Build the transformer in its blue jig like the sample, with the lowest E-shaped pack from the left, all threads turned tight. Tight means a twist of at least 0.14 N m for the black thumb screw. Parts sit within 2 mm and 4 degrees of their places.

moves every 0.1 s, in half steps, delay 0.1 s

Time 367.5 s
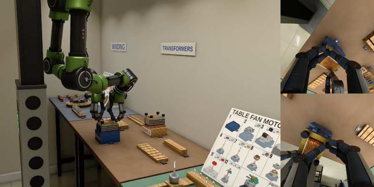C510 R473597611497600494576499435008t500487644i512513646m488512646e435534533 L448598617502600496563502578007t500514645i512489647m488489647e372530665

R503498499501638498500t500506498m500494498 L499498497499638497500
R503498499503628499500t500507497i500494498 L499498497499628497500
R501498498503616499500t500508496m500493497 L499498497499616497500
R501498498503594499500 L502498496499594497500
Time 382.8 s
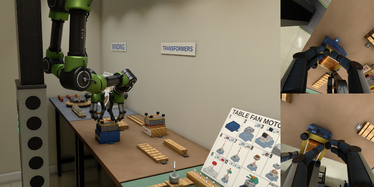C510 R473597611499600495588499452015t500484645i512516647m488516647e437534536 L448598617504600495546502589015t500517645i512485646m488484647e375531662

R496498498499448502500t500504501i500494500m500495500 L498500499502446501500t500497501i500504501m500506500
Rm500495500 L496500498
R496500498500502500500t500505500i500494500m500498500 L497500501502502501500t500495500i500506500m500501499
R498500499500526500500t500502499i500498499m500498499 L499500502502526501500t500498499i500502499m500504498
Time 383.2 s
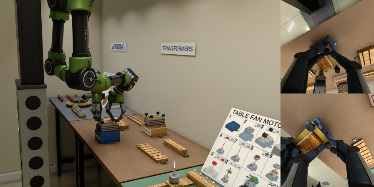C510 R472597611500600495599499487010t500486646i512512647m488514647e441535541 L448598617506600498509501600012t500516646i512487647m488486648e380532657

R498500499500556500500t500508496i500494497m500493497 L500500500502556501500t500493497i500506497m500508497
R500500500500584500500t500513494i500489495m500488495 L500500500500584500500t500489495i500510496m500511497
R500500500500610500500t500511495i500491496m500489496 L501500498500610500500m500508497
R502500501500626500500t500512495m500489496 L501498498500626500500i500511496
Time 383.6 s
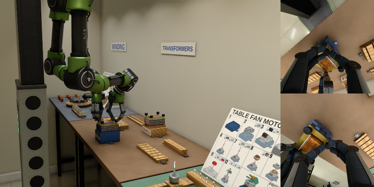C510 R472597611499600495593499463007t500487645i512510646m488513647e439535538 L448598617504600497534501594008t500513645i512487647m488489646e377532660

R501498498500636500500t500513494i500492496m500487495 L501498498501636498500i500510496
R501498498500640500500t500514493i500491496m500486494 L499498497501640498500t500488495i500511495m500508497
R501498498501634498500 L499498497499634497500t500486494i500512495m500509497
R499498497503624499500 L499498497498622499500i500513494m500509496
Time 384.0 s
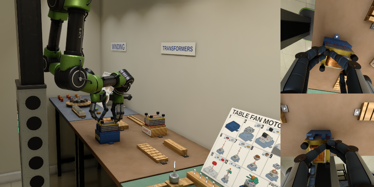C510 R473597611495600496543498410006t500488645i512509646m488513647e432533529 L449598616500600495589502546007t500513645i512488647m488490646e368528667

R499498497503606499500t500514494m500485494 L499498497499602497500
R499498497503582499500 L501498494497582496500i500510496m500511496
Rt500507497i500496498m500492497 L502498492497548496500t500493497i500502499m500507497
R496498498503508499500t500499500i500499500m500500501 L500500496498508499500t500501501i500496502m500503500
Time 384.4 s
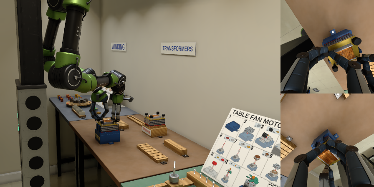C510 R473597611494600499481498402005t500488644i512509646m488513647e429531521 L449598617497600496599502485004t500512644i512494644m488487647e360525664

R496498500501466498500t500498500i500501500m500501500 L497500496498466499500t500502500i500495501m500501499
R494498499500432500500t500498500i500503500m500502500 L495500497497432501500t500504500i500494501m500500499
R493498501500404500500t500498500m500502500 L496502498498404499500i500494501
R493498501500382500500m500502500 L496500498498382499500
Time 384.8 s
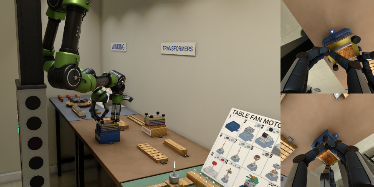C510 R473597611495600499490499401010t500485645i512510646m488515647e429531521 L449598617498600495600501492008t500514644i512493644m488485647e360525665

R496498500502368501500i500501500 L500500500501366498500t500502500i500496501
R496498500502362501500 L500500500501360498500
R497498501502362501500i500499499 L500498500503360499500i500499501
R497498501501368503500 L500498500502366501500t500499501i500498501m500498500
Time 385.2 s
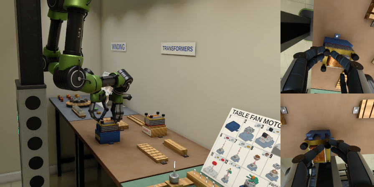C510 R472597611498600495565498424014t500484645i512514646m488517647e435534532 L448598617503600494574502567014t500517644i512486646m488486647e372529665

R499498502501382503500t500501500 L498498499502382501500i500499500
R497498501499408502500i500498499 L498498499502406501500
R498498499499436502500t500503501i500502501m500494500 L496498498502434501500t500496500m500505500
R496498498499464502500 Lt500496500i500499500
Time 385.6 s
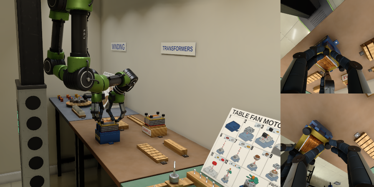C510 R473597611500600495596499473013t500484645i512513645m488517647e440535539 L448598617506600497524501597015t500516645i512485646m488484647e378532659

R497500496500490500500t500504500m500494499 L496500500501490503500t500496500m500501499
R498500499500516500500t500503498i500498499m500497498 L498500499501516503500t500498499i500501500m500503498
R498500499500544500500t500508496i500494498m500493497 L500500500500542500500t500493497i500506499m500508497
R500500500500574500500t500512494i500490496m500489495 L501500498500574500500t500490495i500508497m500509497
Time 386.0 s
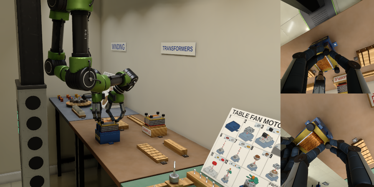C510 R472597611500600495599499485010t500487645i512514646m488514647e441535540 L448598617505600498512501599011t500514645i512484646m488486646e379532657

R500498500500600500500i500492497 L499500497500600500500t500492497i500506498m500506498
R502498501500620500500t500510496i500495499m500491497 L499498497500620500500t500491496i500506497m500506498
R503498499500632500500t500511495i500495498m500490496 L499498497500632500500t500490496i500508497m500506498
R501498498500640500500t500513494i500495498m500487495 L499498497501640498500t500488495i500510497
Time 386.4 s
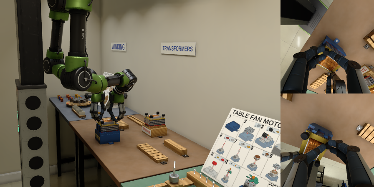C510 R473597611497600495580499440006t500488644i512510645m488513647e436534535 L449598617503600496558502582007t500512644i512486646m488490645e374530663

R499498497501638498500m500486494 L496498498501638498500t500487494i500511496m500505498
R499498497501628498500i500498499m500485494 L494498499499628497500i500513495m500502499
R497498496503614499500t500513495m500483493 L496498500499614497500t500487494i500515494m500502499
R497500496503592499500 L497498496497592496500t500488495
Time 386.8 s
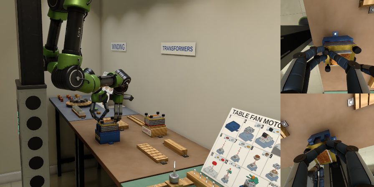C510 R473597612494600497515498401005t500488644i512507644m488514647e430532525 L449598616498600496598503518004t500511643i512486646m488493645e364527667

R497498496503564499500t500509496m500488495 L497498501497566496500t500491497i500510497m500502499
R496498498501522498500t500503499m500496499 L497498501499524497500t500498499i500503499m500500499
R494498499499482497500t500499500i500501500m500501500 L496498503498484499500t500501500i500500499m500498500
R494500499498444499500t500498500i500503500m500502500 L496500505500444500500t500503500i500499499m500497500
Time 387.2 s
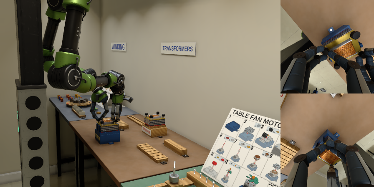C510 R474597611494600501474499403005t500488644i512506644m488515647e429531520 L449598616498600495597501477005t500511644i512484647m488494645e359525663

R493500501500416500500 L495500506499416502500
R493500501500390500500 L495500506500390500500
R493500501500372500500i500502501m500501500 L497500505501372498500m500498500
R493500501502362501500t500501499 L497500505501360498500i500502500
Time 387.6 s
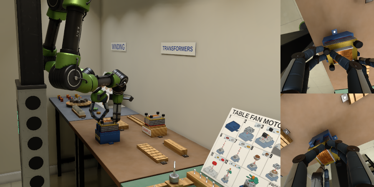C510 R473597611496600497523498403011t500485644i512509644m488517647e431532526 L448598616499600494597502525011t500515644i512483646m488491645e366527667

R493500501501360503500 L498500504501358498500m500499500
R496498500501366503500 L497498501503364499500t500498499
R497498501499376502500i500498499 L498498499503376499500
R497498501499398502500i500497499 L498498499502398501500t500498499m500503500
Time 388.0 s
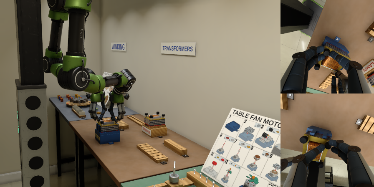C510 R473597611499600495585498447012t500485644i512512645m488517647e438534536 L448598617504600496550502587012t500515644i512484646m488488645e376531662

R498498499499424502500t500496501i500503501m500495499 L498498499502424501500t500503501i500502500m500497501
R496498498499454502500t500496502i500504502m500493500 L496498500502454501500i500503501
R497498496 Li500503501
R496498498500506500500t500501500i500500501m500498499 L496500498500506500500t500498499i500501499m500503499
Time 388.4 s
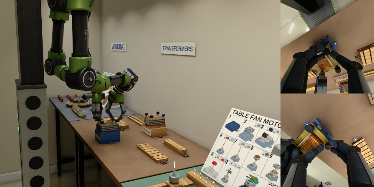C510 R473597611500600495599499485014t500483645i512513646m488514647e441535540 L448598617506600498512501599014t500517644i512485646m488486646e379532658

R496500498500530500500t500508497i500494498m500494496 L498500499500530500500t500491497i500505497m500508498
R498500499500562500500t500513495i500490496m500490495 L500500500500562500500t500486495i500509496m500512496
R499498502500590500500t500513494i500489495m500488494 L500498500500590500500t500490496i500508497m500509497
R499498502500614500500t500510496i500492497m500489496 L501498498500614500500t500493498i500506498m500506498
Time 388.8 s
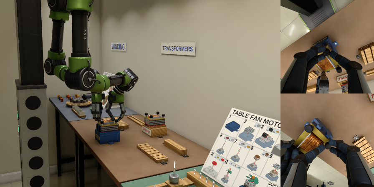C510 R472597611499600495596499473008t500487644i512511646m488512646e440535539 L448598617505600498524501597008t500514644i512487645m488490645e378532659

R499498502500630500500t500507498i500495499m500492498 L501498498500630500500t500493497i500507497m500506498
R500498500501638498500t500507497m500489496 L499498497500638500500t500491497i500509497m500506498
R501498498501640498500t500509497i500496499m500487495 L498498499501640498500t500489496i500511496
R499498497503632499500t500510496i500497498m500484493 L496498498501632498500t500489495i500513495
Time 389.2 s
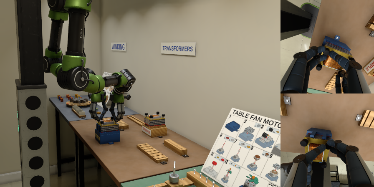C510 R473597612496600495557498418005t500488643i512507645m488514647e433534531 L449598616501600495580503560006t500513643i512486646m488494644e371529666

R497498496503620499500i500499499 L496498500499622497500t500488495i500515494
R497500496503600499500t500511496i500499500m500482493 L499498497497600496500
R496500498501578498500 L498498499498578495500
R496500498501550498500 L499498502498552495500
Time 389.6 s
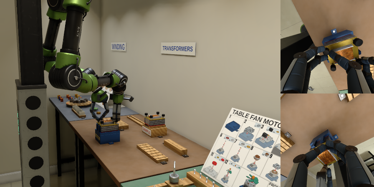C510 R474597611494600500484499401003t500489643i512504644m488514647e429531520 L449598616497600495599503488003t500512643i512486646m488496644e360525664

R496500500 Li500517493
Rt500511496i500501501m500480492
R496502500500504500500
hold
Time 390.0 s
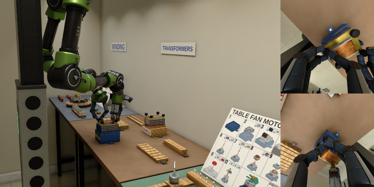C510 R474597611495600501469500405002t500490643i512503644m488514647e429531519 L449598615498600495596501472003t500511643i512485646m488496644e358525663

Rm500479491 Lt500490496m500499500
R494502499497496501500t500507497m500486494 L498498504500496500500t500493497i500512495
R493502501497480501500t500501500i500501500m500496499 L498498504500482500500t500498499i500503499m500499500
R493504501497460501500t500499500m500501500 L497498505499462502500t500501500i500499500
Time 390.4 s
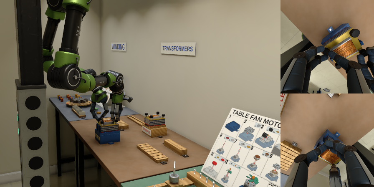C510 R474597611495600502468500405001t500490643i512503644m488514648e429531519 L449598615498600495596501472003t500511643i512485646m488496644e358525663

R493504501498432499500t500497500i500503500m500502500 L496498505499434502500t500502500i500499500m500498500
R491504500498410499500t500497500i500504500m500503500 L495500506500410500500i500499500
R491502500500386500500 L497500507500388500500
R491502500499370502500t500499500 L497500507501370498500i500501500
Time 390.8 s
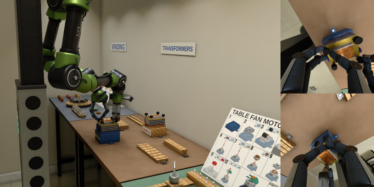C510 R474597611495600499499499400007t500487643i512505643m488517648e429531522 L449598616498600494600502502008t500514643i512483647m488495644e362526666

R491502500501360503500 L497498505503360499500m500499500
R491502500501358503500i500501501 L496498505503358499500t500498499
R494500499501364503500 L496498503503364499500
R496500500499374502500 L496498503503376499500t500497499m500503499
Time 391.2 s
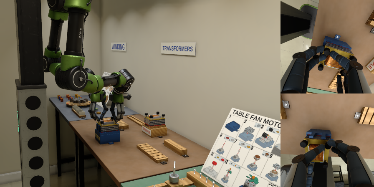C510 R473597611498600496567498426011t500485644i512510644m488518648e434534532 L448598616502600494571502570011t500515644i512484647m488491645e372529665

R496498500499400502500i500497499 L497500501502400501500t500497499m500505498
R496498500499426502500t500496502i500503502m500492499 L497498501502426501500t500504502i500504500m500498501
R496498498499456502500 L496498500502456501500i500505500m500497501
R497498496499482502500i500503501m500492499 L494498499502482501500i500505500m500497501
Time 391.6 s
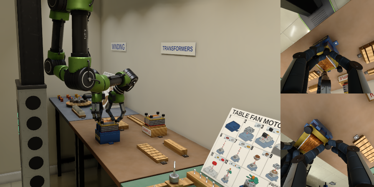C510 R472597611500600495598499479012t500485644i512511645m488517648e440535540 L449598617506600497517502599011t500515644i512484647m488490645e379532658

R496498498500510500500t500502499i500498499m500496498 L496500500502510501500t500498500i500503499m500501500
R497498501500534500500t500509497i500493497m500492496 L498500499500534500500t500491497i500506497m500507498
R497500501500564500500t500514494i500488495m500488494 L500500500500566500500t500486494i500510495m500511496
R499500502500592500500t500512494m500487494 L500500500500592500500t500487494i500511495m500511495
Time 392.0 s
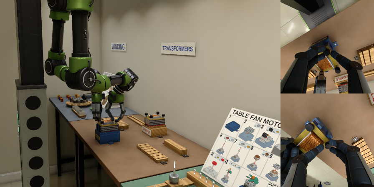C510 R472597611500600495597499477008t500486644i512511646m488512647e440535539 L448598617505600498520501598009t500515644i512488646m488490646e378532659

R499498502500616500500t500509497i500491497m500489496 L500498500500616500500t500487495i500511495m500510496
R499498502500630500500t500507498i500494498m500490496 L501498498500630500500t500490496i500510496m500508497
R500498500500638500500t500508497i500494498m500488495 L498498499500638500500t500488495i500512495m500508497
R499498497501640498500t500510496m500485494 L498498499499640497500i500514495m500506498
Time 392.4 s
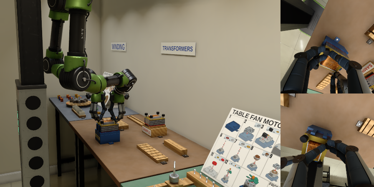C510 R473597611497600495571499430006t500487643i512507645m488513647e435534533 L449598616502600495568502573006t500513643i512487646m488493645e373530664

R499498497501632498500t500510496m500483493 L496498498499632497500m500504499
R496498498503620499500t500511496m500482492 L496496500499620497500t500489496i500516494m500501500
R496500498503598499500i500499500 L499496497498598495500
R496500498503574499500t500509497m500484494 L500498500498576495500t500491496i500514494
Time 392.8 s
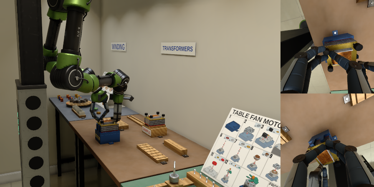C510 R474597611494600498503498400003t500488643i512504644m488514647e430532523 L449598616497600495600503507003t500513643i512487647m488497644e363526666

R496500500501534498500t500503499m500493498 L499498502498536495500t500496499i500506498
R496500500501496498500t500499500i500502501m500501500 L498498504499496497500t500501500i500501500m500498501
R493500501498454499500t500498500i500504501m500501500 L497498505500456500500t500503500i500500499m500497500
R493500501498424499500t500498500i500505501m500501500 L497500505499424502500t500503500i500500499m500496500
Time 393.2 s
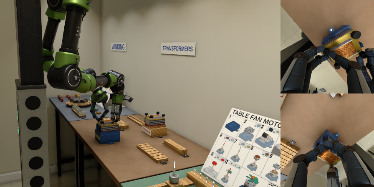C510 R474597611495600501475499403003t500487643i512502643m488515648e429531520 L449598616498600495598501479004t500513643i512484647m488498644e359525664

R492500503500396500500 L497500505500398500500
R491502500500376500500 L497498505501378498500
R491502500502364501500i500504501m500501499 L497498505501364498500
R491502500501358503500i500503501 L497498505501358498500m500498501
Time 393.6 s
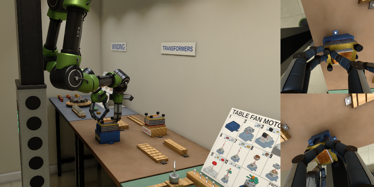C510 R473597611496600497535498406008t500485644i512505643m488516648e432533528 L448598616500600494593502537009t500516643i512484647m488495644e368528667

R491500500501362503500 L496498505503360499500
R494500499499368502500t500500499 L496498503503370499500
R494500499499388502500 L497500501503390499500
R496500500499414502500t500498501i500502501m500499500 L497500501502416501500t500502501i500501500m500498501
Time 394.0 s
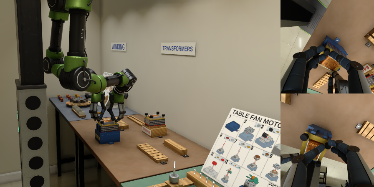C510 R473597611499600495586498450011t500485643i512510645m488516647e437534536 L448598616504600496547502588011t500516644i512484646m488490646e375531662

R496498500499444502500t500499503i500504502m500495500 L497500501502446501500t500504502i500505500
R496498498 L496498500502472501500t500504502
R496498498499500502500t500502501m500498500 L496500500502498501500i500502500
R498500499500524500500t500505500m500500499 L497500501502522501500t500495498i500504498m500505498
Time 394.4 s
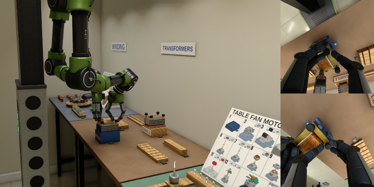C510 R472597611501600495599499487013t500484645i512513647m488515647e441535541 L448598617506600498510501600015t500519645i512486647m488488647e380532657

R500500500500552500500t500505500 L500500500500552500500t500488495i500508496m500509496
R500500500500582500500t500503500 L500500500500582500500t500485494i500511495m500512495
R502500501500608500500t500505497i500495498m500493498 L500498500500608500500i500511495
R502500501500626500500t500511494i500490496m500489496 L500498500500626500500i500511496m500510496
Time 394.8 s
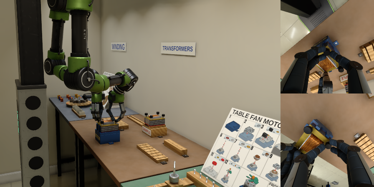C510 R472597611499600495594499465011t500486646i512514647m488515647e439535538 L448598617505600497532501595007t500514643i512488646m488492645e378532660

R502500501500636500500t500515492i500487495m500487495 L500498500500638500500
R502498501501640498500i500490496 L498498499501642498500i500513495m500507497
R501498498501634498500t500514494i500492497 L498498499501638498500t500489496m500505498
R499498497501624498500i500494498m500486495 L497496501499626497500i500515494m500502499
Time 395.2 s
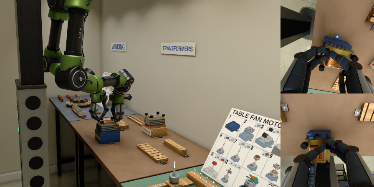C510 R473597611495600496545498411006t500488644i512509645m488514646e432533529 L449598616500600495587503549004t500513643i512487646m488497644e369528666

R499498497503606499500i500496498 L498496499497608496500
R497498496503584499500 L498496499498588495500i500516493m500499500
R496498498503552499500t500507497i500499500m500491497 L500496500498554495500t500494498i500510496
R494498499501512498500t500501500i500501500m500499499 L499496502500514496500t500499500i500501500m500499500
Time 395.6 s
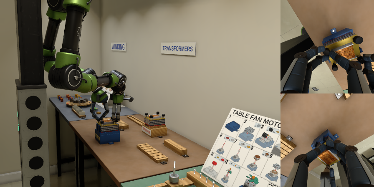C510 R474597611494600500482499402004t500489644i512505644m488515647e429531521 L449598616496600495599503487002t500512643i512486647m488500643e360526664

R494498499501470498500t500498500i500503500m500501499 L498498504499472497500t500502500i500499500m500498500
R492498498498434499500t500497500i500504500m500502499 L496498505500436500500t500503500m500497500
R491498500498406499500 L496498505500408500500
R491498500500384500500m500501500 L497498505501386498500t500501500
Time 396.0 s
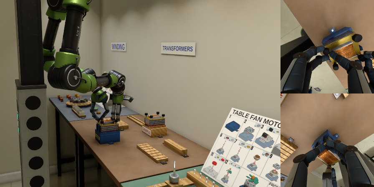C510 R474597611495600499494499400009t500485644i512507644m488517646e429532523 L448598616497600495600502499006t500515643i512484647m488499643e362526666

R491500500500368500500i500503501m500499501 L499498506502370496500m500497501
R493498501501360503500 L497498505502362496500
R493498501501360503500m500499500 L497498505504360497500t500498500
R495498502501366503500 L496500505503366499500
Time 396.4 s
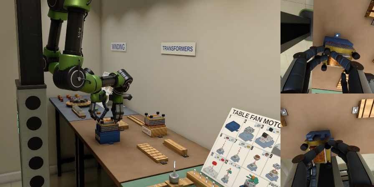C510 R473597611497600496555498416012t500484644i512511645m488517647e433533530 L448598616501600494582502557009t500516643i512484647m488495644e370528666

R496498503501380503500 L498500504502380501500t500498499
R496498503499406502500i500497499 L496500503502406501500t500498499m500504499
R497498501499434502500t500502501i500502501m500495500 L497498501502432501500t500504502i500506500m500502502
R496498498499462502500 L496498500502462501500m500497502
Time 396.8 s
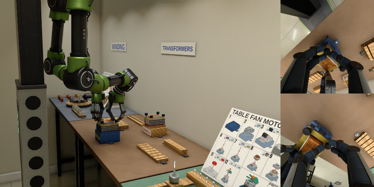C510 R473597611500600495596499472012t500485644i512512645m488516647e440535539 L448598616505600497525502597010t500516643i512484647m488492645e378532659

R497498496500488500500t500503501m500500499 L496500500502488501500i500501500m500499501
R496500498500514500500t500502499i500498500m500498499 L496500500502514501500t500495499i500505498m500504498
R498500499500540500500t500507496i500493497m500493497 L497500501500540500500t500489496i500509495m500509496
R499500502500570500500t500509495i500491497m500491497 L497500501500572500500t500486494i500512494m500512494
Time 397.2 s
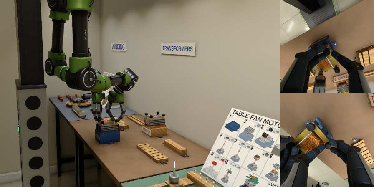C510 R472597611500600495599499485011t500486646i512513646m488515646e441535540 L448598617505600499511501599012t500518645i512487647m488491647e380533657

R499498502498596499500i500493497 L497500501500598500500m500511495
R499498502500618500500t500509496i500494498 L497498501500622500500t500488495i500513495
R500498500500632500500t500510496m500491497 L498498499500636500500t500489496
R501498498501640498500t500511496i500495498m500489496 L498498499501642498500m500508497
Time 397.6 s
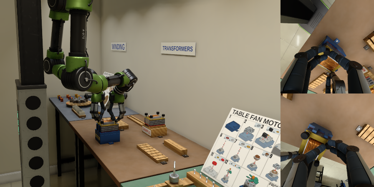C510 R473597611498600495581499441006t500488644i512509645m488514646e437534535 L449598616503600496555502583005t500514643i512488646m488495645e375531663

R499498497501638498500t500512495i500495498m500486494 L498498499501640498500i500515494m500505498
R499498497501630498500i500497499m500485494 L497496501500632496500i500516494m500502500
R497498496503616499500t500512495i500499500m500484494 L497496501500618496500
R497500496503594499500 L499496497498598495500
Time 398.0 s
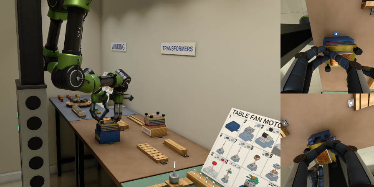C510 R473597612495600497516498401003t500489643i512505644m488514647e430532525 L448598616497600495598504521001t500513643i512488646m488501643e365527667

R497500496503570499500 L500498500498574495500i500517493m500499500
R495500497501542498500i500501501m500482493 L502498501498546495500t500488496i500518492m500497501
hold
Rt500505498i500505502m500484493
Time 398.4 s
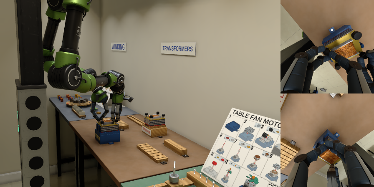C510 R474597611495600501470500405000t500493642i512503643m488515647e429531519 L449598616497600495597502474001t500512643i512486647m488503643e358525663

Ri500500499m500489496 L499498502i500520491m500496502
Rt500498502i500503501m500494498
Rt500497502i500505502m500496499
Li500521491m500495503
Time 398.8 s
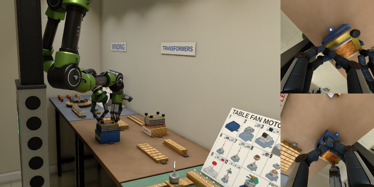C510 R474596611495600501468500405000t500494642i512503643m488514647e429531519 L449598616497600495596501472000t500512643i512486647m488503643e358525663

Rt500499501i500502501m500497499 Lt500495498i500511496m500498501
Rt500500499i500499500m500499500 L499498502t500500499i500501500m500500499
R494504499499498502500t500498500i500501500m500501500 L499496502500498500500t500501500i500499500m500498500
R494504499499494502500t500497500i500503500m500503500 L499496502500496500500t500502500i500498499m500496500
R496502500499492502500t500496501i500505501m500504500 L499496502500494500500t500503500i500497499m500495501
R495496502499490502500t500495501i500505501m500504500 L499492502501492498500t500506500i500497499m500487502
